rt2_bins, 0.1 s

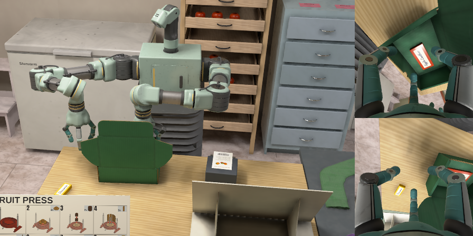R 437 -338 924, 0 0 -100, 30 95 1, 67, tips 0 -41 146, 36 21 147, -36 21 147. L 451 -84 911, 0 0 -100, 100 0 0, 82, tips 0 49 147, 42 -24 147, -43 -25 146. Base. Camera 1925 87 1938, -86 -2 -51, -4 100 2

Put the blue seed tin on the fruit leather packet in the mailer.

0 128 128 128 128 128 128 135 128 128 128 128 128 128 128 128 128 127 147 128 128 128 128 132 128 128 128 128 128 128 128 128 128 128 128 128
